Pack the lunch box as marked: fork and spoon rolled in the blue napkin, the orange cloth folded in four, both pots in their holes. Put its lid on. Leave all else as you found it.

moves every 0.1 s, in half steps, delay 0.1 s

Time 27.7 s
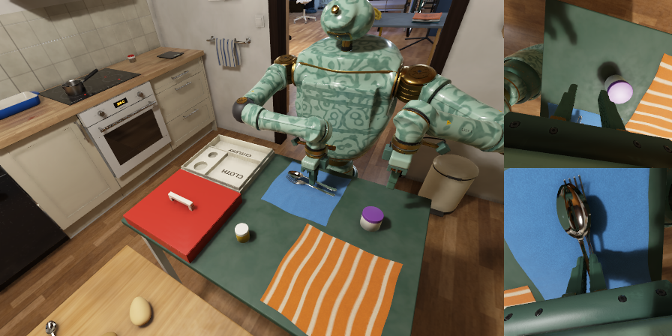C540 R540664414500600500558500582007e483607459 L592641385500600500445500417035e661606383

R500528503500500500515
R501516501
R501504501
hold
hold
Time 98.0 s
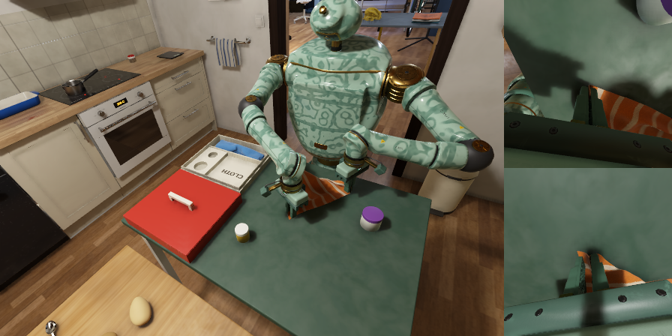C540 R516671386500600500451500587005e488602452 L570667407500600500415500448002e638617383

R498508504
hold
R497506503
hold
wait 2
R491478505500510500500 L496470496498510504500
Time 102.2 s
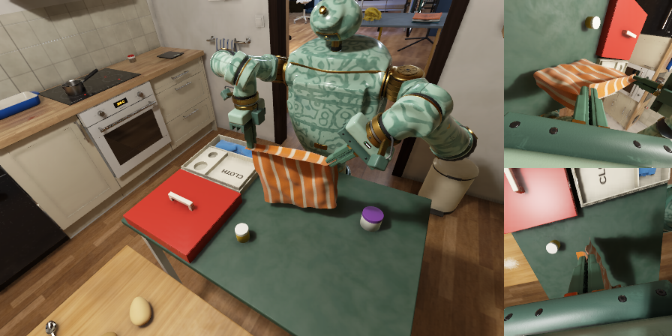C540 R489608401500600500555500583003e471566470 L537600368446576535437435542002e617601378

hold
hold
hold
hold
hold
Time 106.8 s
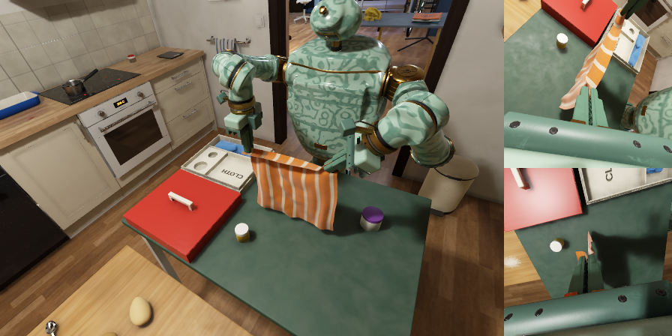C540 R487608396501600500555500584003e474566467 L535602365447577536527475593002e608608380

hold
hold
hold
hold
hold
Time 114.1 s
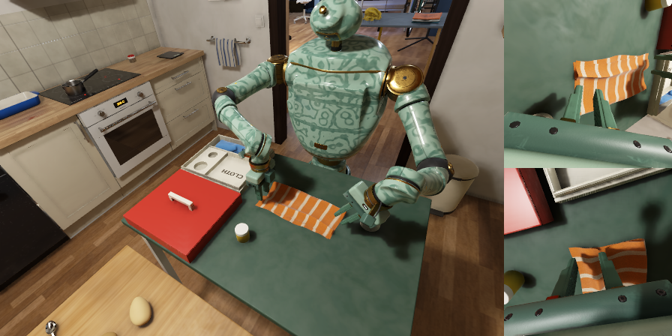C540 R494660403499600500555500583035e464597469 L552652367456587522438453563022e631636391

L561460525503442465503
L557466527504444466500
L554472527506444471500
L544478525505440476500
L536484521507436480505e527458494
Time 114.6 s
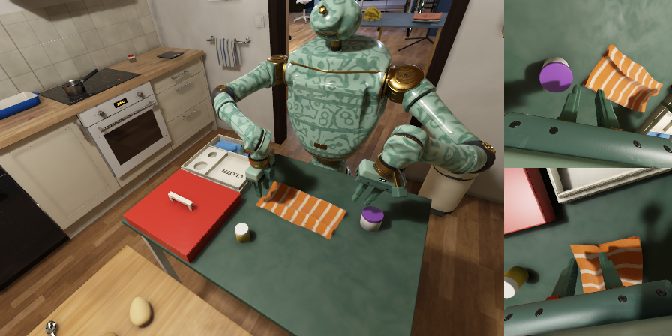C540 R494659403499600500555500583035e464597469 L567643374475597506405474517025e646619386

L533490521508436485500
L532492523508436485500
L532492523505434485500
L531494526505434485504
L533494527506434486500
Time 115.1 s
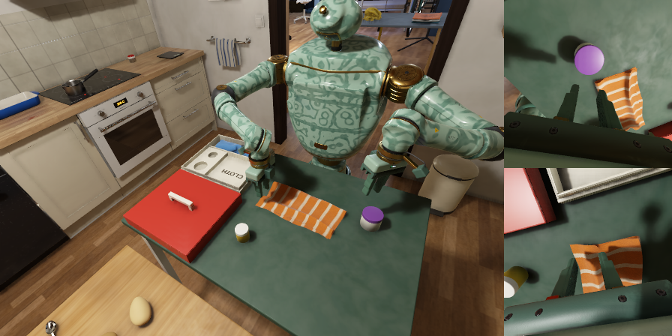C540 R494659403499600500555500583035e464597469 L576641380488599499411488457034e652609385

L533494524506436486500
L533494524508436485500
L530494524506438486500
L518496516503462492500
L507498507502488496503
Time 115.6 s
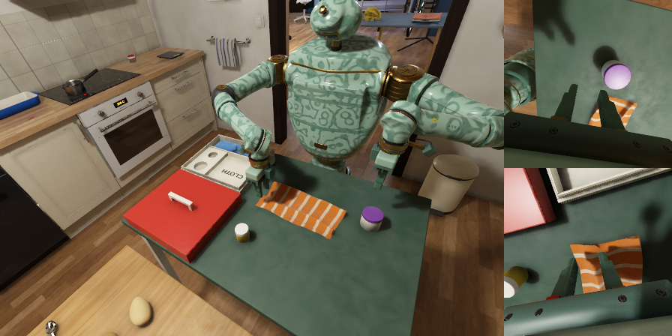C540 R494659403499600500555500583035e464597469 L584640386499600500445499417034e655601386

hold
hold
hold
hold
R513494496499486499506
R526492493499470499517
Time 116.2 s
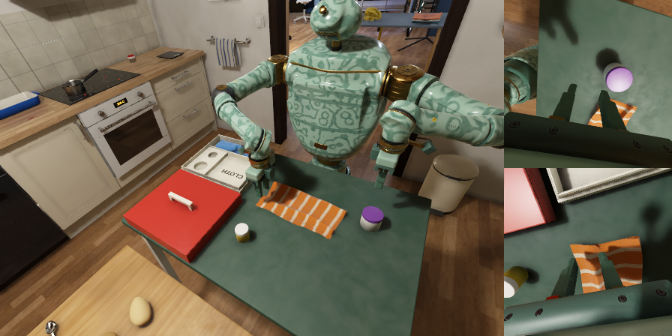C540 R494659403500600500554500584035e464597469 L584640386500600500445500416037e655601386

R536494489500452500500
R542500486500438500511
R549502485500432500500
R550504487499432501510
R552502485497430500500
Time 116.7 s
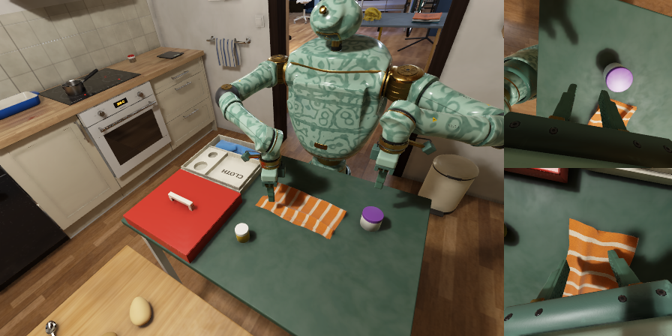C540 R505659400500600500505500600073e471594462 L584640386500600500445500416037e655601385

R552502485499430499511
R550502484500432500500
R550504484499432501511
R549504485499430501500
R543506488499434501503
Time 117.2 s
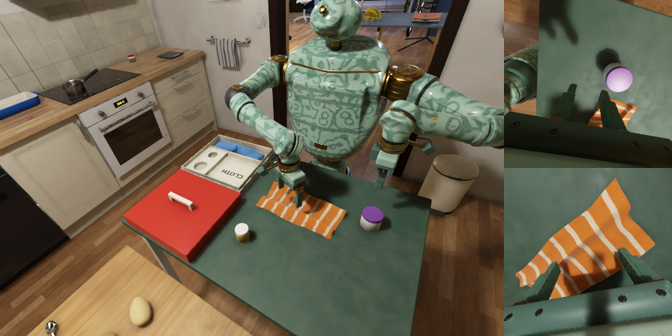C540 R519660395500600500443500582095e481593455 L584640386500600500445500416037e655601385

R534510490497450500500
R526516493499468499500
R513512496500484500500
R506504500
hold
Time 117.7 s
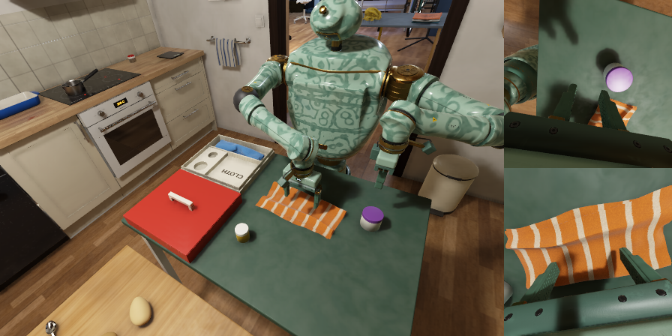C540 R526663393500600500418500558098e486594453 L584640386500600500445500416037e655601385

hold
R499502501
R497518503
R497534506
R498536504
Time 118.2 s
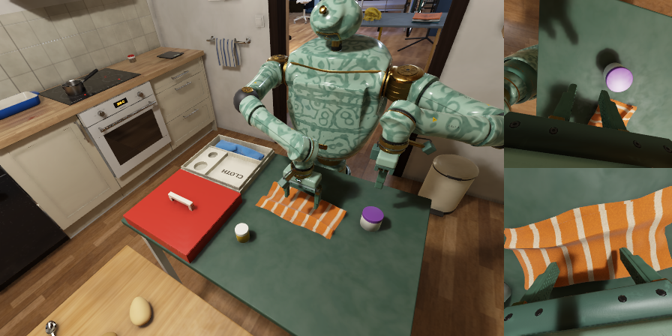C540 R526665393500600500418500558098e486595453 L584640386500600500445500416037e655601386

R500532503
R500522500
R500514500
hold
R500510500500500497490
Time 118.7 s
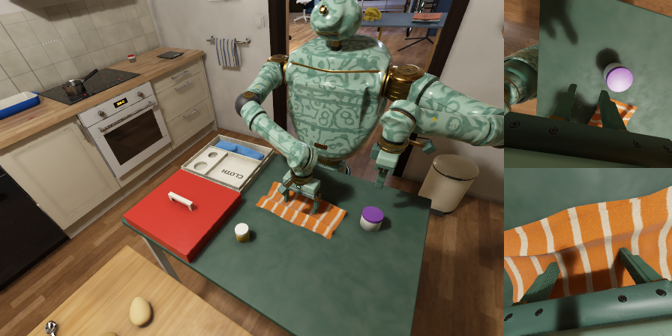C540 R525671394499600500419499558098e487599452 L584640386500600500445500416037e655601386

R500508503
hold
R501506501499500499497 L500498500
hold
hold
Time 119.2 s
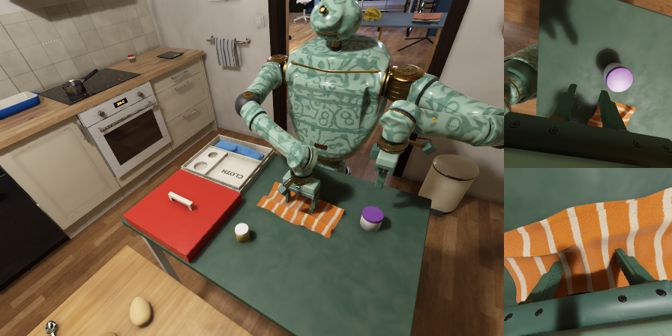C540 R525671394499600500419499558085e487599453 L584640386500600500445500416037e655601385

R503506503500500497490
hold
R503506503499500499497
hold
R503506503500500497490
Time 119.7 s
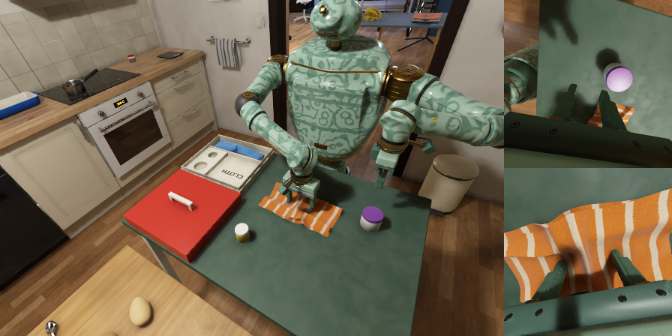C540 R525671394499600500419500558073e486599453 L584640386500600500445500416037e655601385

hold
R503506503500500497490
hold
R503506503499500499497
hold
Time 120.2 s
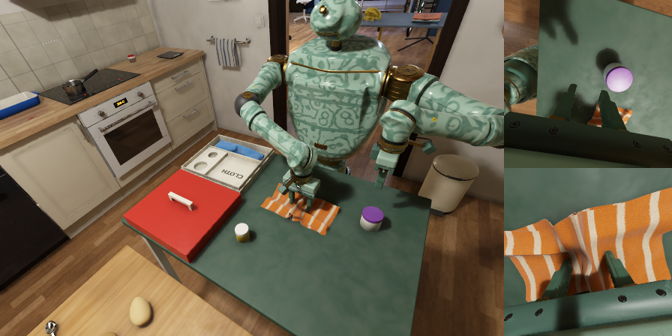C540 R525671394500600500418500558051e486599453 L584640386500600500445500416037e655601385

R503506503501500499490
hold
R503506503499500499497
R503506503499500499490
R503506503501500499490
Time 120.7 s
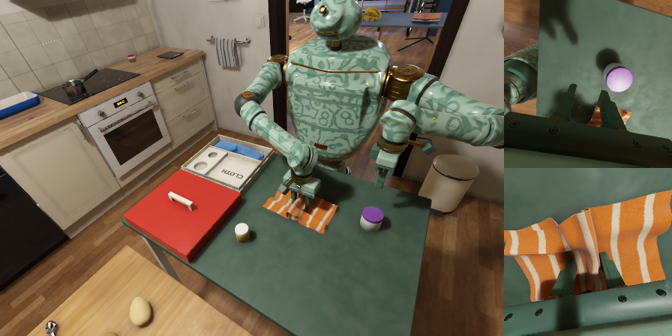C540 R526671395500600499418500558031e486599453 L584640386500600500445500416037e655601386

hold
R503508503500500500490
hold
R501506504500500500497
R501506504501500499500
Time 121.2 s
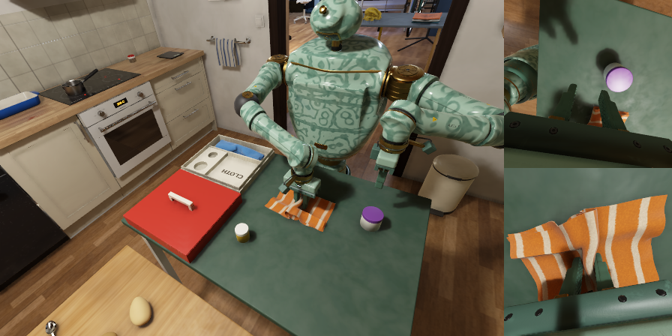C540 R526671395500600499419500558018e486599453 L584640386500600500445500416037e655601385

R501508504501500499491
hold
R500508506501500501497
hold
R501506504
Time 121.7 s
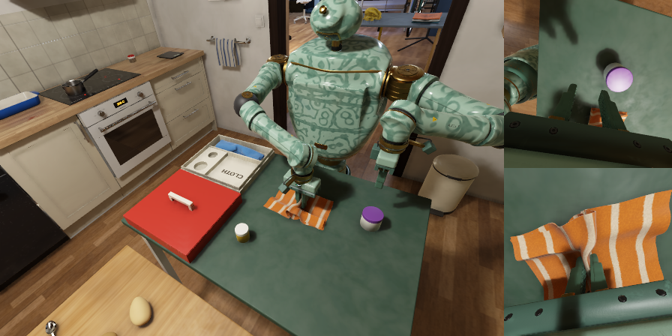C540 R526671395500600499419501558009e486599453 L584640386500600500445500416037e655601386

hold
R501508504
hold
hold
R501506504
hold
hold
R501508504
hold
hold
R501506504
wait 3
R500508503
hold
hold
R501506504
hold
hold
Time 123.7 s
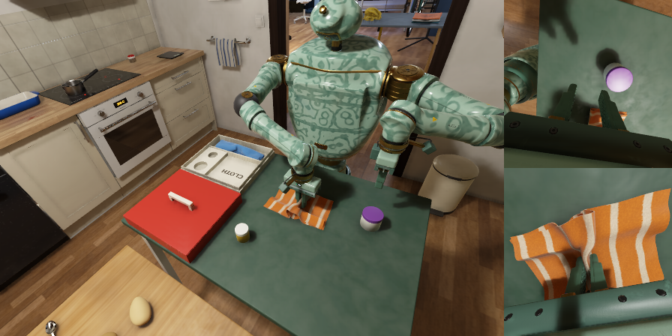C540 R526671395500600499419501558009e485599453 L584640386500600500445500416037e655601385

R500508503
hold
R500506503
hold
hold
hold
R500508503
hold
hold
R500506503
hold
hold
hold
R500508503
hold
hold
R500506503
hold
hold
hold
R500508503
hold
hold
R500506503
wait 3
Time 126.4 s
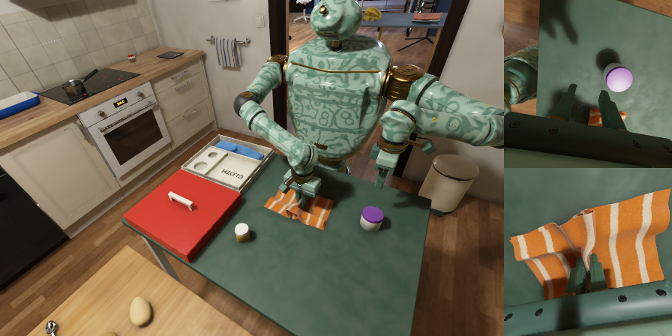C540 R526671395500600499419501558009e486599453 L584640386500600500445500416037e655601385

R500508503
hold
hold
R500506503
hold
hold
R500502503500500500500
R500504503
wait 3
R500490503
R500476503
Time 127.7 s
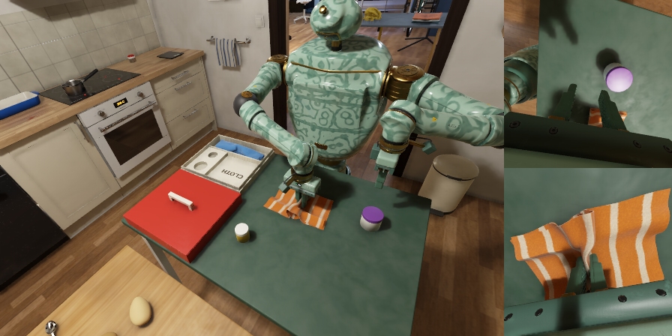C540 R526670395500600499419501558008e485598453 L584640386500600500445500416037e655601385

R501468501500500500495
R501468501
R500480500
R500492500
hold
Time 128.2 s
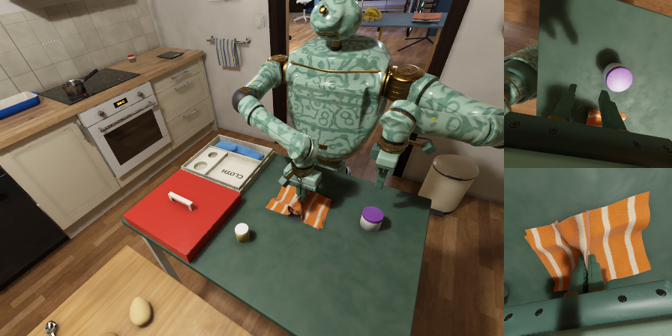C540 R526664395500600499419501558004e485594453 L584640386500600500445500416037e655601386

hold
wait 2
R500468500
R500436500
R500416503
R500410503
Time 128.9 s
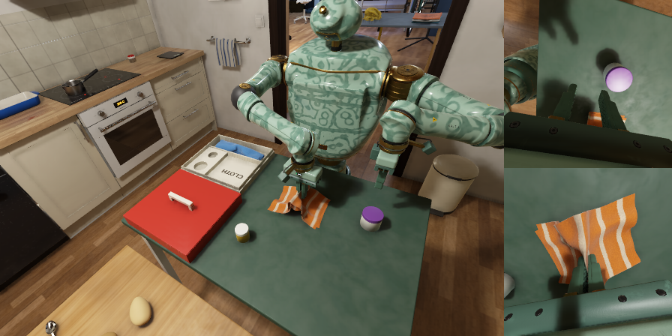C540 R526655395500600499419501558004e484587454 L584640386500600500445500416037e655601385

R501412501
R501426501503498500500
R501458501
R500486500500500500500
hold
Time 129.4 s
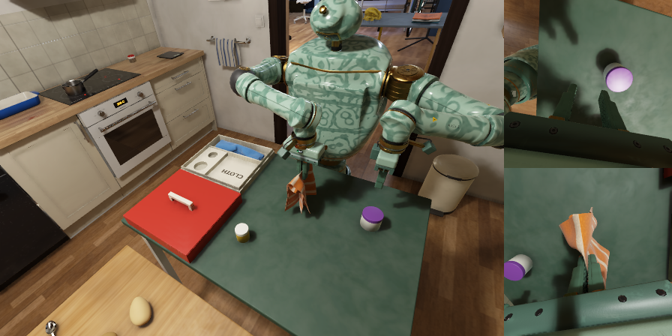C540 R527637395500600500418500558004e485578455 L584640386500600500445500416037e655601386

hold
hold
hold
hold
hold
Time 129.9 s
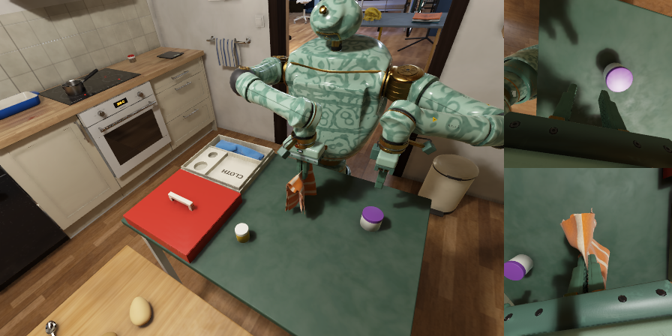C540 R526637395500600500419500558004e485578455 L584640386500600500445500416037e655601385

hold
hold
hold
hold
hold
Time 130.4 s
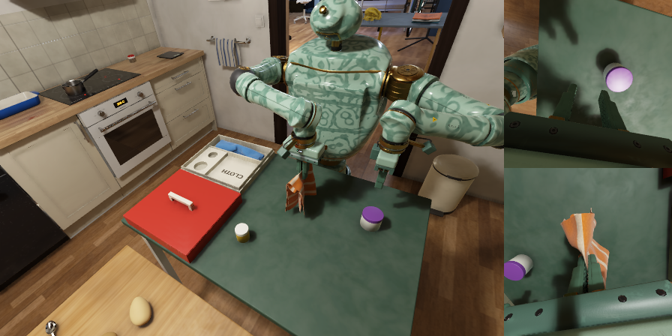C540 R526637395500600500419500558004e485578455 L584640386500600500445500416037e655601385

hold
hold
hold
hold
hold
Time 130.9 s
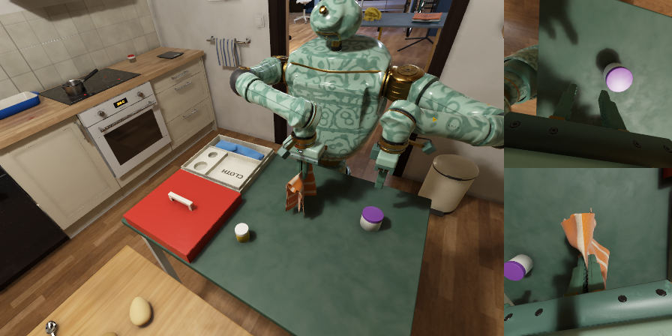C540 R526637395500600500419500558004e485578455 L584640386500600500445500416037e655601385

hold
hold
hold
hold
hold
R466492507500518500500
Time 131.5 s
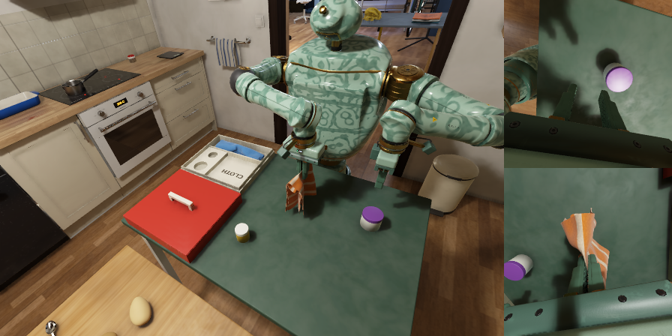C540 R526637395500600500419500558004e485578455 L584640386500600500445500416037e655601385

R429486514500536500500
R406482518500548500500
R397482521500554500500
R394480521503556500500
R393482522503558500500
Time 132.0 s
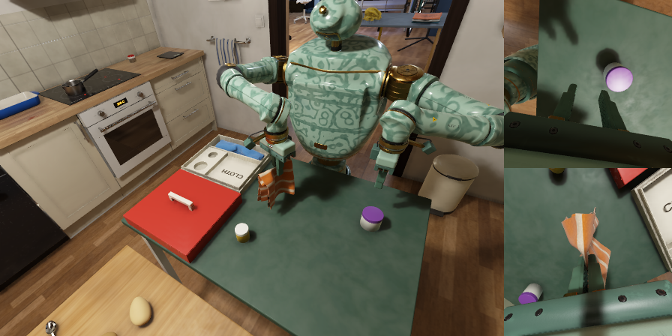C540 R502633399500600500451501587004e471576465 L584640386500600500445500416037e655601386

R393486522501558501500
R390490522500558500500
R390494519500558500500
R391498520501558501500
R393500522501556501500
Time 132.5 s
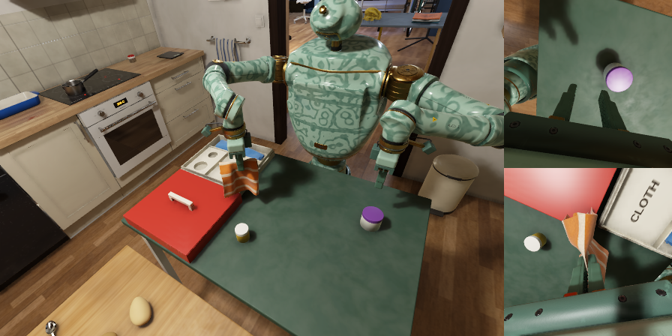C540 R472631405500600500505500600004e460576477 L584640386500600500445500416037e655601386

R391498520500556500500
R394500521500558500500
R404504520501554501500
R438522524501538501500
R475542529499520501500
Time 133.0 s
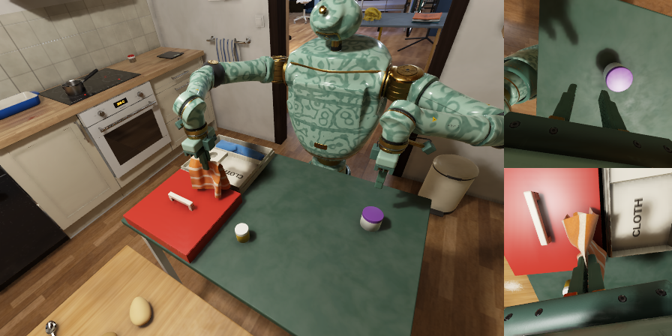C540 R446633411500600500550500586004e455579483 L584640386500600500445500416037e655601386

R505560538499508501500
R525566551
R541556566
R549540574
R550532579
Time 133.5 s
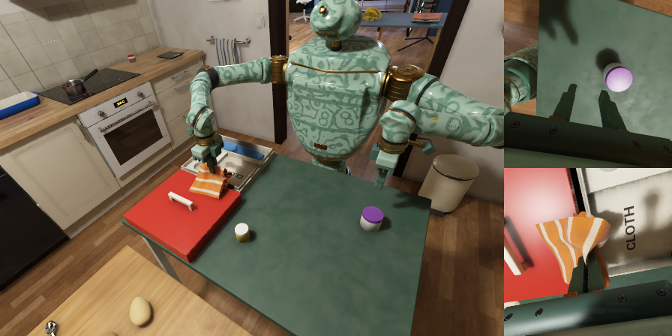C540 R453648425499600499553501585004e447587498 L584640386500600500445500416037e655601385

R549532577
R545536573
R544540569
R536540557
R529540547
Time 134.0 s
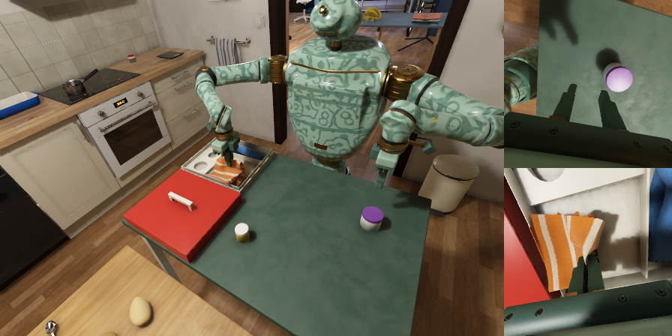C540 R465659444500600499553500585004e443593513 L584640386500600500445500416037e655601386

R524540538
R520536531501500501500
R512522519
hold
hold
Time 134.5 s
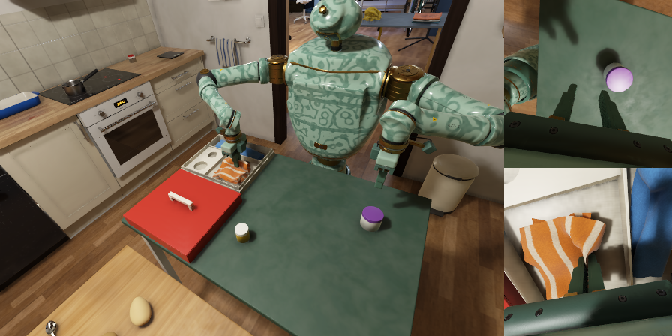C540 R469666451500600500553500585004e442596517 L584640386500600500445500416037e655601385

hold
hold
R501502501
R500500500500500500500
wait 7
R501500501500500500520
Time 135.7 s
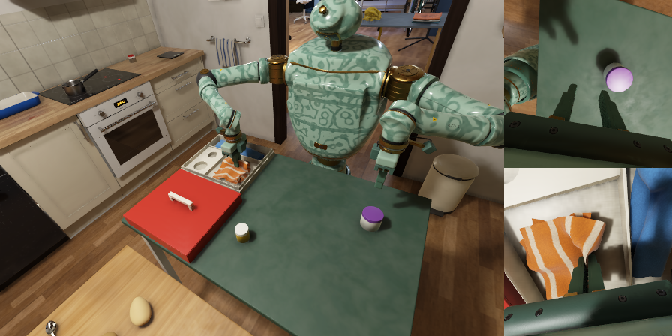C540 R469665451500600500553500585004e442596517 L584640386500600500445500416037e655601385

hold
hold
R500498500
R501496504
R512490519
R523482534
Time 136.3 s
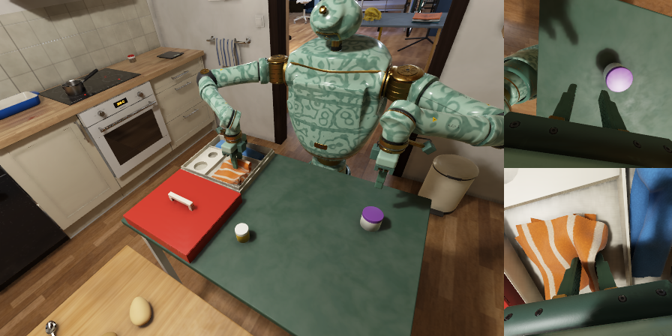C540 R470665452500600500553500585024e442596518 L584640386500600500445500416037e655601385

R531466537
R536458524
R536468486
R530488456
R522518459501500499500
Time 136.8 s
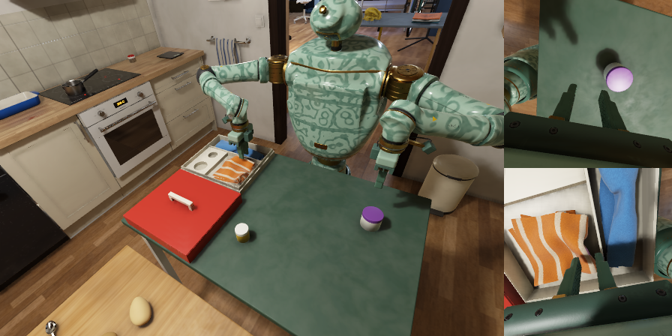C540 R478657454499600499553501585024e443593515 L584640386500600500445500416037e655601386

R511540476
R505550493
R501542499
R500506500
R501470501
